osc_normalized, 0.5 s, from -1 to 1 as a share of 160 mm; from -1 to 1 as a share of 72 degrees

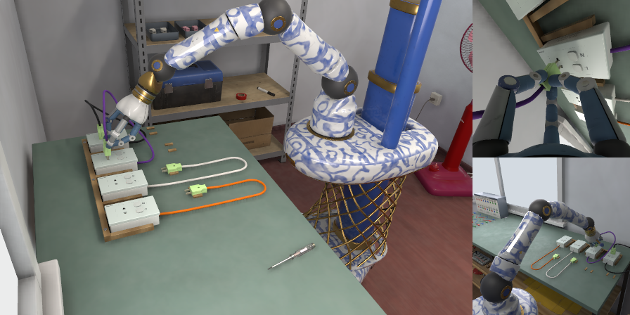R 761 -60 88, 62 6 -78, -46 84 -30, 8, tips 0 -15 147, 3 2 141, -14 9 146. Base. Camera 861 966 686, -36 -76 -54, -92 40 5

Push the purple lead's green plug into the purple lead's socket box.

[0.004, -0.013, -0.020, 0.000, 0.000, 0.000, 1.00, 0.000, 0.000, -0.006, -0.005, -0.006, -0.005, 0.010, -0.002, -0.006, 0.000, 0.000, 0.000]
